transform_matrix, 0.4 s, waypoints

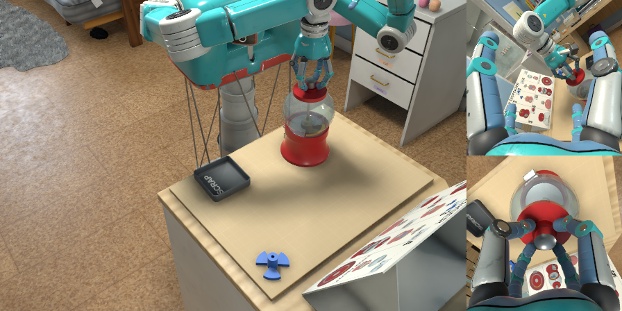R 461 -74 236, 2 0 -100, 94 34 2, 36, tips 0 -24 123, 24 0 123, 0 25 123, -25 0 124. L 375 119 409, 35 -93 -7, -94 -35 0, 126, tips 0 73 123, 73 0 123, 0 -73 123, -73 0 123. Camera 1170 -707 863, -64 37 -68, 53 85 -4
right matrix: -0.343 0.939 0.019 0.461 0.939 0.343 -0.005 -0.074 -0.011 0.016 -1.000 0.236; gripper: 0.036; thumb: 0.000 -0.024 0.123; index: 0.024 0.000 0.123; middle: 0.000 0.025 0.123; ring: -0.025 0.000 0.124
left matrix: 0.023 -0.935 0.354 0.375 -0.066 -0.354 -0.933 0.119 0.998 -0.002 -0.070 0.409; gripper: 0.126; thumb: 0.000 0.073 0.123; index: 0.073 0.000 0.123; middle: 0.000 -0.073 0.123; ring: -0.073 0.000 0.123

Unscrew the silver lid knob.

right matrix: 0.464 0.886 0.017 0.461 0.886 -0.464 -0.002 -0.074 0.006 0.015 -1.000 0.236; middle: 0.000 0.024 0.123; ring: -0.024 0.000 0.123
left matrix: 0.023 -0.935 0.354 0.375 -0.067 -0.354 -0.933 0.118 0.998 -0.002 -0.070 0.409
